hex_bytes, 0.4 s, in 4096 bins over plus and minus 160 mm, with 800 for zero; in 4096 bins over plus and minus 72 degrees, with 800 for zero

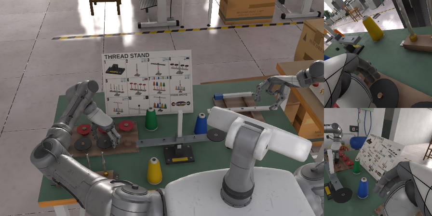R 388 785 975, -43 88 -22, -66 -14 74, 44, tips 14 21 134, 26 81 135, 7 81 136, -11 43 71. L -250 992 980, 0 100 -1, -92 0 40, 83, tips 10 -1 134, 25 -101 135, 7 -100 135, -11 -43 71. Base. Camera 1028, -1 64 77, 100 1 0

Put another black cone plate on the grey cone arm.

80080080080080080091880080080080080080080080080080080080080080080080080080059981078A8007FF843800800888800800800800800800800
